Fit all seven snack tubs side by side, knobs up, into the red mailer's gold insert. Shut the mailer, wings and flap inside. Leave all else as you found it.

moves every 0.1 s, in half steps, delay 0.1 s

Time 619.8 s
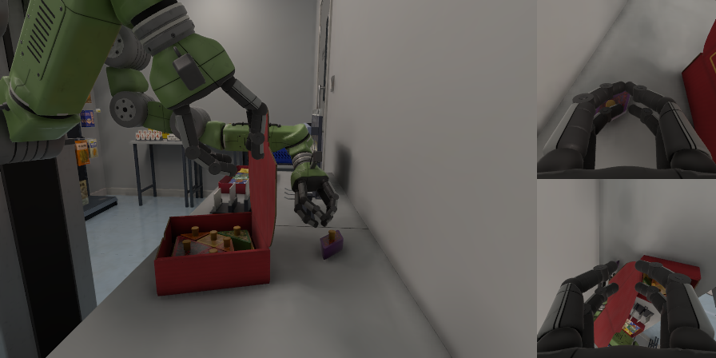C513 R489514346544585530415550483024t518480646i518520647m482520647r482480646e407507356 L527561410519566427403501476000t518504647i518492647m482489645r482511645e439510464

L452532504t500497498
L480528502i500505498
L492516502
hold
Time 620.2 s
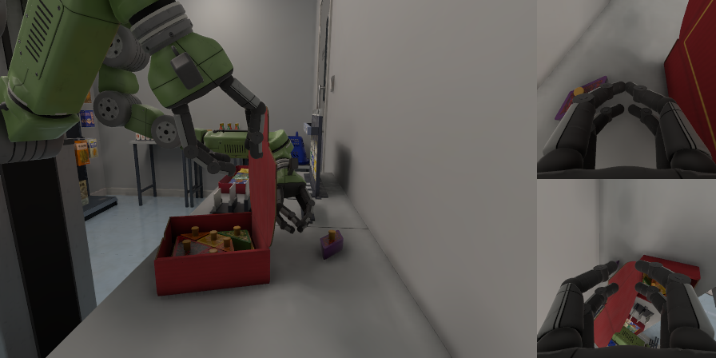C513 R489514346544585530415550483024t518480646i518520647m482520647r482480646e407507356 L516566411518566427403501476000t518504646i518492646m482490645r482510645e428515465

Lt500497499
hold
Li500504498
L502496500t500498498
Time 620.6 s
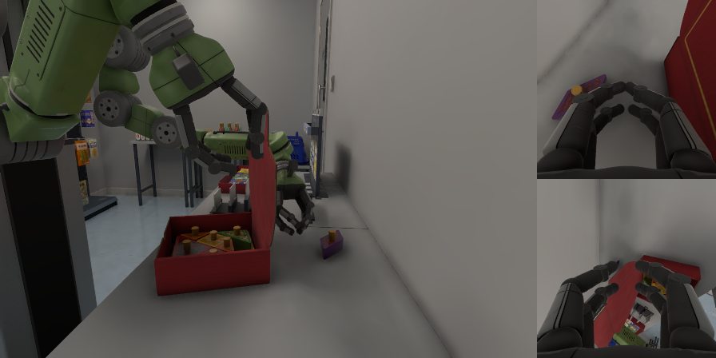C513 R489514346544585530415550483024t518480646i518520647m482520647r482480646e407507356 L516566411518566427403500476000t518504646i518492646m482490645r482510645e428515465

L514488499502506500500t500502499i500500499m500498501r500502501
L530480498502514500500t500511500i500493500m500494501r500506501
L548472496506524499500t500515501i500488501m500491502r500509502
L558470494508530500500t500513501i500488501m500492501
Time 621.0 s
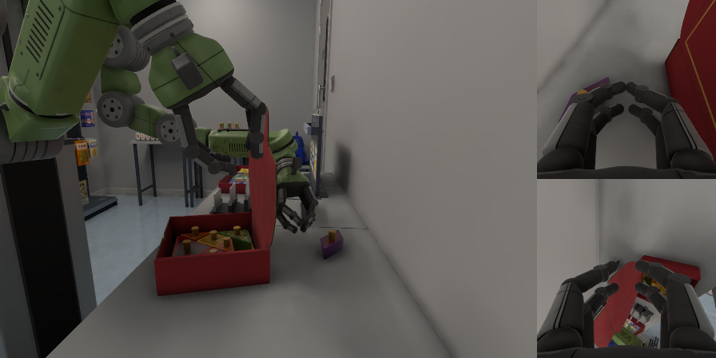C513 R489514346544585530415550483024t518480646i518520647m482520647r482480646e407507356 L519564411515566426402501481001t518508646i518491646m482488645r482512645e433513464

L562474494512532500500r500505501
L560484494515528501500i500497500
L550488494512522500500
L538490496510516500500
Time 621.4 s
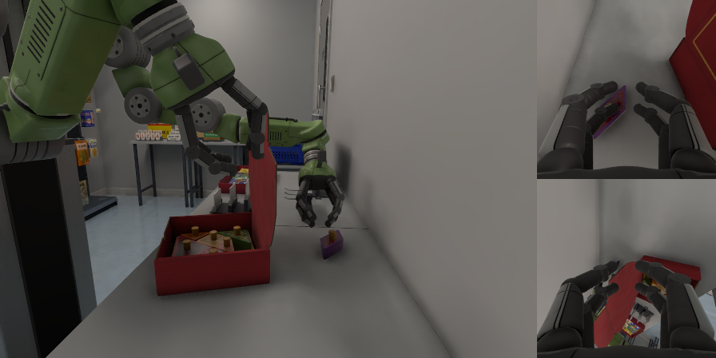C513 R490514346544585530415550483024t518480646i518520647m482520647r482480646e407507356 L531561409498571430400500503025t518520647i518479647m482480647r482519647e456501461

L520494498506508499500
hold
L496498501
hold
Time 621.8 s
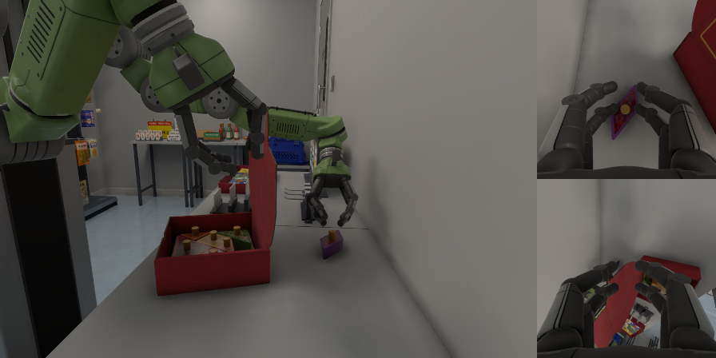C513 R490514346544585530415550483024t518480646i518520647m482520647r482480646e407507356 L536560409493574433401500510025t518520647i518479647m482480647r482520647e466493460

L498500500
L500512500
L500524500
L498530500
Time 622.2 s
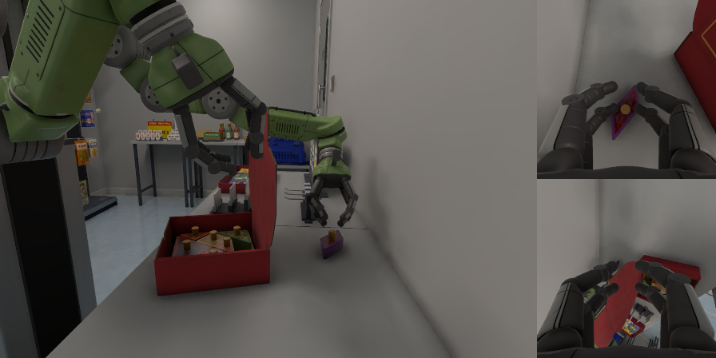C513 R489514346544585530415550483024t518480646i518520647m482520647r482480646e407507356 L536561409493574433401500510025t518520647i518479647m482480647r482520647e466494459

L498528500
L498514500
hold
hold
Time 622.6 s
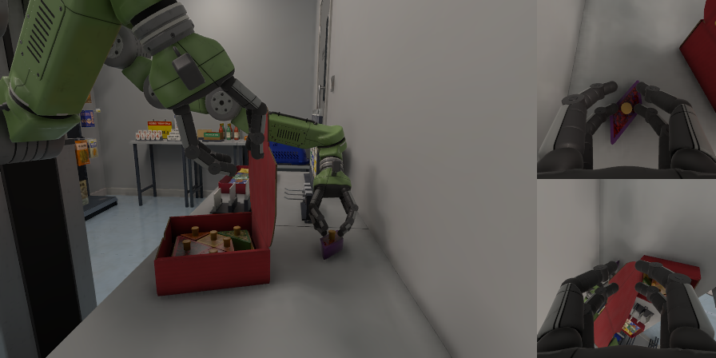C513 R489514346544585530415550483024t518480646i518520647m482520647r482480646e407507356 L537566409493574433401500510025t518520647i518479647m482480647r482520647e468494459

L494498501
hold
hold
hold
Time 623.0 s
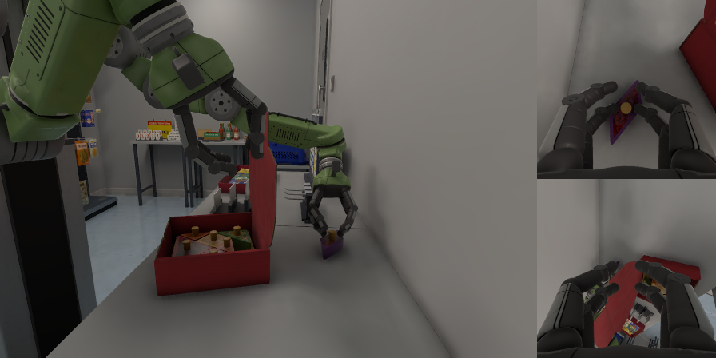C513 R489514346544585530415550483024t518480646i518520647m482520647r482480646e407507356 L537566409493574434401500510025t518520647i518479647m482480647r482520647e468495459

hold
Lt500494500i500505500m500505500r500495500
hold
Lt500494500i500505500m500505500r500495500
Lt500494500i500506500m500505500r500494500
Lt500494500i500506500m500501500r500499500
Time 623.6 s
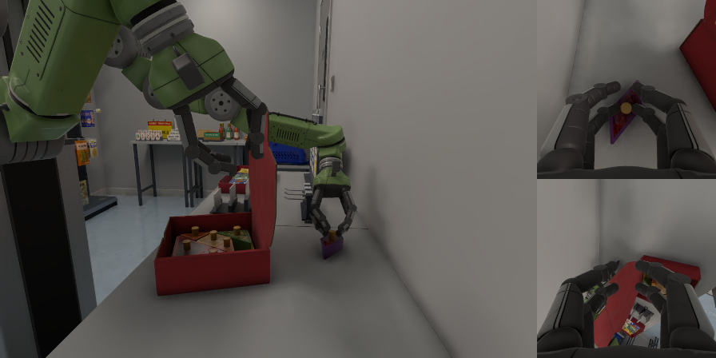C513 R489514346544585530415550483024t518480646i518520647m482520647r482480646e407507356 L537566409493574434401500510014t518514647i518484647m482484647r482516647e468495459

Lt500494500i500506500
Lt500494499i500506499m500500499r500500499
Lt500495500i500506500
Li500505500
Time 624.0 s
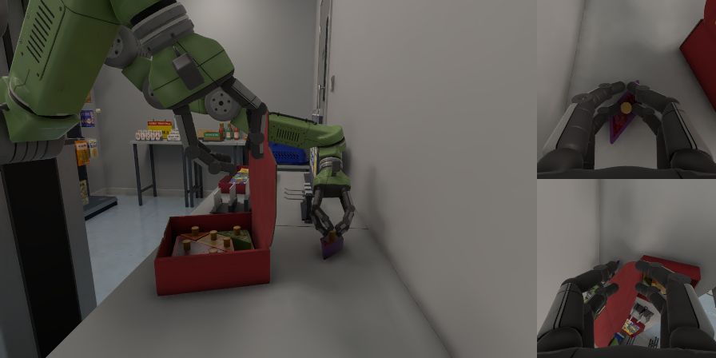C513 R489514346544585530415550483024t518480646i518520647m482520647r482480646e407507356 L537566409493574434401500510002t518508647i518490647m482484647r482516647e468495459

Lt500499499i500502499m500504499r500496499
L498492502500498500500t500496497i500507496m500509497r500491497
L500480502500494500500t500497498i500504497m500506498r500494498e486516503
L508470511500486500500t500498499
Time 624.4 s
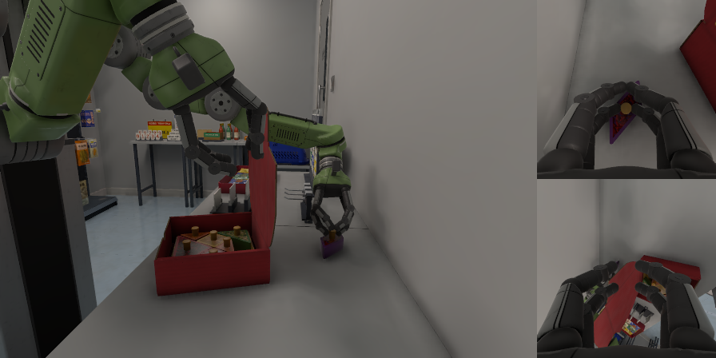C513 R489514346544585530415550483024t518480646i518520647m482520647r482480646e407507356 L537566409494574434400500509000t518506646i518493646m482485646r482514647e468495459

L519468523500476500500t500498499
L531472531500470500500
L537484533500466500500
L542492535500464498500
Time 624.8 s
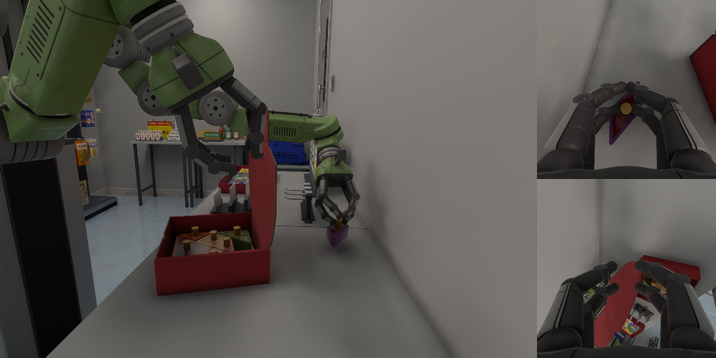C513 R489514346544585530415550483024t518480646i518520647m482520647r482480646e407507356 L542560413506575434400500491000t518506646i518493646m482485646r482515647e463498462

L545498532500464498500
L546506527500466500500
L547512521500466500500
L536522515500474500500
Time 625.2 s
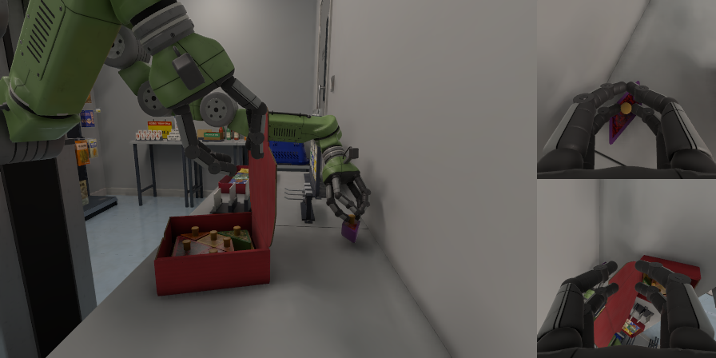C513 R489514346544585530415550483024t518480646i518520647m482520647r482480646e407507356 L552560419520574436405500470000t518506646i518493646m482485646r482514647e463499464

L520528510500484498500
L509524506
L500514502
hold
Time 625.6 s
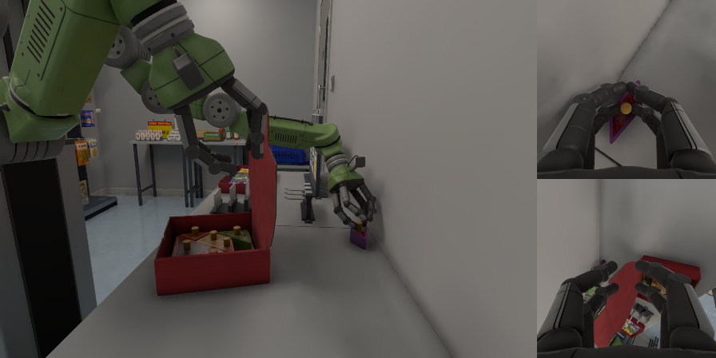C513 R490514346544585530415550483024t518480646i518520647m482520647r482480646e407507356 L558566422528574439410500457000t518506646i518493646m482485646r482515647e465499464

hold
hold
hold
hold
L496496501
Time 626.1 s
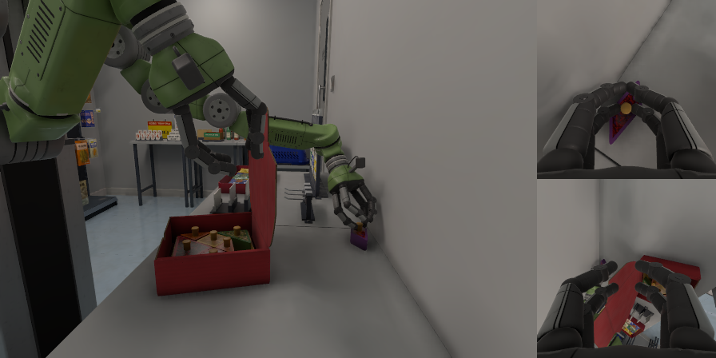C513 R489514346544585530415550483024t518480646i518520647m482520647r482480646e407507356 L558566421529574439410500457000t518506646i518493646m482485646r482514647e465499464

hold
hold
hold
Lt500499500i500502499m500504499
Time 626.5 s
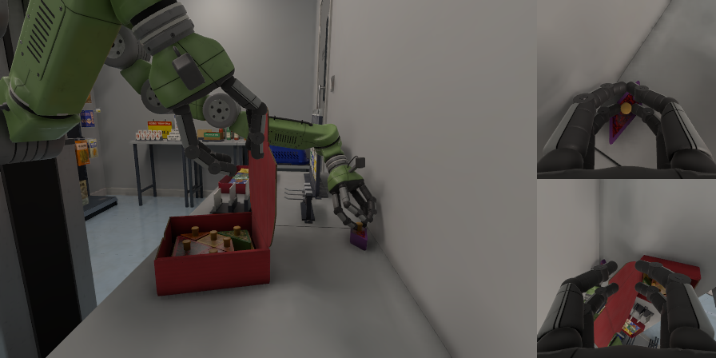C513 R489514346544585530415550483024t518480646i518520647m482520647r482480646e407507356 L558566422529574439410500457000t518506646i518493646m482485646r482514647e465500464

Lt500505500i500496500m500501499r500500499
Lt500512501i500490501m500497500r500504500
Lt500513500i500488501m500496500r500505500
Lm500495500r500505500
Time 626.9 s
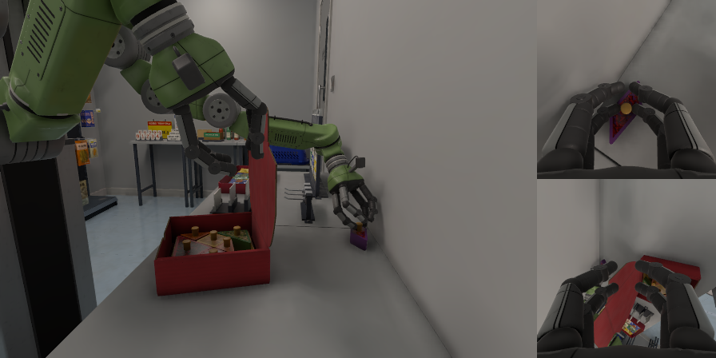C513 R489514346544585530415550483024t518480646i518520647m482520647r482480646e407507356 L558566422529574439410500457010t518513647i518487646m482483646r482517646e465500464

Lm500497500r500503500
hold
hold
L496488501
L496470501
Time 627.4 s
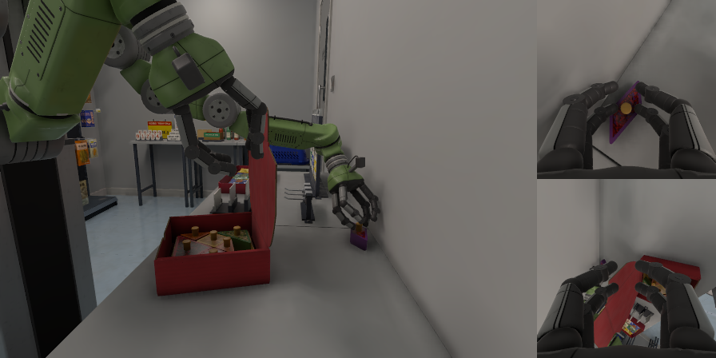C513 R489514346544585530415550483024t518480646i518520647m482520647r482480646e407507356 L558566422529574439410500457024t518520646i518480647m482480646r482520646e465500464

L498454502502494502500
L499446506507484505500
L502458508509480506500
L502488510509482506500
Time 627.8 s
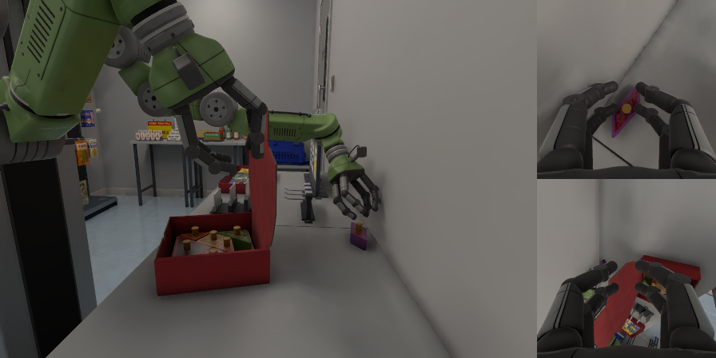C513 R489514346544585530415550483024t518480646i518520647m482520647r482480646e407507356 L558558422531576443412500453024t518520646i518480647m482480646r482520646e462499463

L500512502509486506500
L498518488509488506500
L497512484507492505500
L496506491504496501500
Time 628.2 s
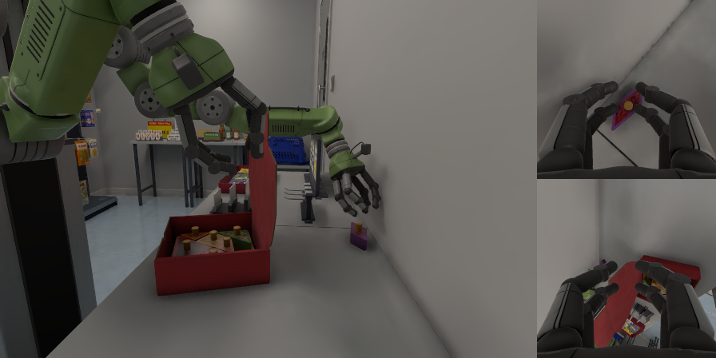C513 R489514346544585530415550483024t518480646i518520647m482520647r482480646e407507356 L559559422533581452418499443024t518520646i518480647m482480646r482520646e461497461

hold
hold
hold
L496512501
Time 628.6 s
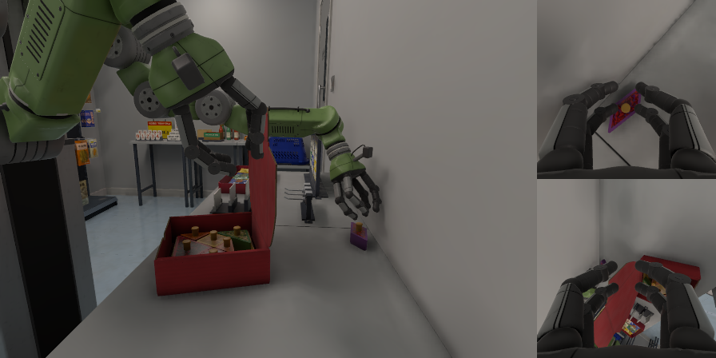C513 R489514346544585530415550483024t518480646i518520647m482520647r482480646e407507356 L558560421533582454419500442024t518520646i518480647m482480646r482520646e461498460

L498528500
L498534500
L498528500
L496516501
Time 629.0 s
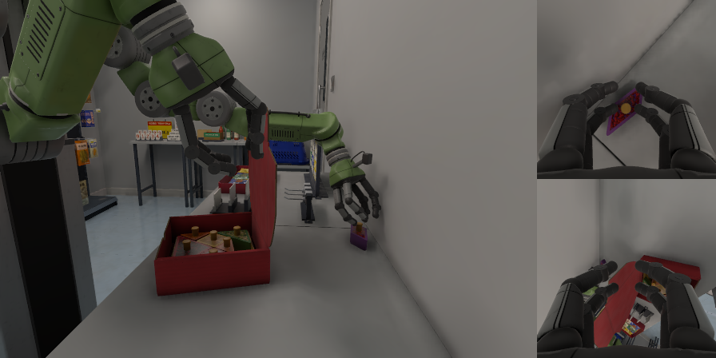C513 R489514346544585530415550483024t518480646i518520647m482520647r482480646e407507356 L558565421533582454419500442024t518520646i518480647m482480646r482520646e462499460

hold
hold
hold
Lt500498500i500504499m500502500r500497500
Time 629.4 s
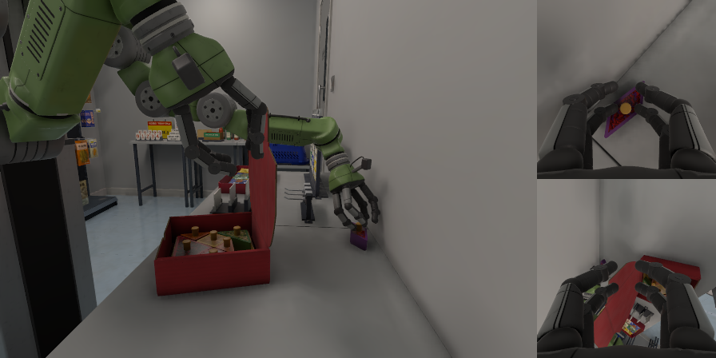C513 R489514346544585530415550483024t518480646i518520647m482520647r482480646e407507356 L558567421533582454419500442024t518520646i518480647m482480646r482520646e462499460

Lt500496500i500506499m500504500r500495500
Lt500496500i500506500m500504500
Lt500496500i500505500m500504500r500495500
Lt500496500i500504500m500505500r500495500
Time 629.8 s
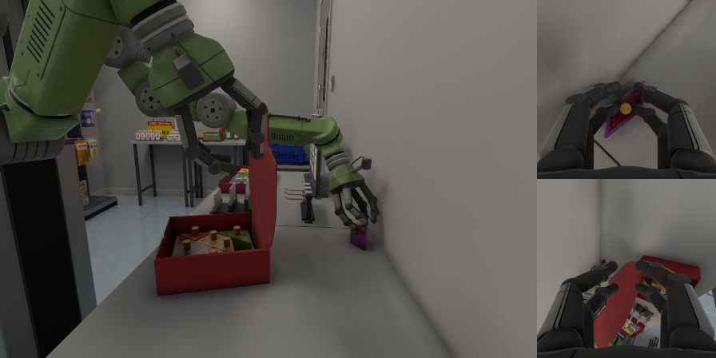C513 R489514346544585530415550483024t518480646i518520647m482520647r482480646e407507356 L558567421533582454419500442015t518516646i518485647m482483646r482516647e462499460

Lt500496500i500505500r500495500
Lt500496500i500505500m500499500r500500499
Lt500496500i500505500m500499499r500500499
Lt500496500i500505500
